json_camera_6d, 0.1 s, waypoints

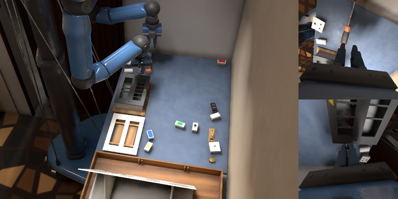R -42 -146 1838, -1 49 87, -100 6 -5, 8. L 14 -289 1893, -1 66 75, 100 0 1, 19. Base. Camera 2214, 0 -66 -75
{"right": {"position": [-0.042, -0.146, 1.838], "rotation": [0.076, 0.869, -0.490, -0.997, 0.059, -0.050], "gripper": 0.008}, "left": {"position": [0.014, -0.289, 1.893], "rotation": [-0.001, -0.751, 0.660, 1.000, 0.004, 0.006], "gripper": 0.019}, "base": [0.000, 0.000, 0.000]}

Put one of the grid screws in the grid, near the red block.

{"right": {"position": [-0.066, -0.142, 1.840], "rotation": [0.076, 0.870, -0.487, -0.997, 0.057, -0.053], "gripper": 0.000}, "left": {"position": [0.013, -0.288, 1.892], "rotation": [0.008, -0.755, 0.656, 1.000, 0.007, -0.003], "gripper": 0.019}, "base": [0.000, 0.000, 0.000]}
